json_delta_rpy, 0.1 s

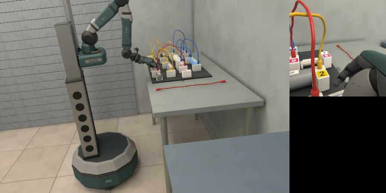R 496 -89 902, 59 30 -75, 59 -79 14, 12, tips 16 28 123, 16 65 125, 6 43 74. Base. Camera 86 -1699 1371, 17 90 -39, 97 -23 -10

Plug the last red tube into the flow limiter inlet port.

{"arm": {"position": {"x": -5.8, "y": -7.6, "z": 4.6}, "rotation": {"roll": -2.8, "pitch": 4.9, "yaw": 2.3}, "grip": 0.00, "thumb": {"thumb_x": 0.2, "thumb_y": 9.4, "thumb_z": -2.2}, "index": {"index_x": 1.3, "index_y": -8.7, "index_z": -3.2}, "middle": {"middle_x": 0.1, "middle_y": -0.3, "middle_z": -2.8}}}
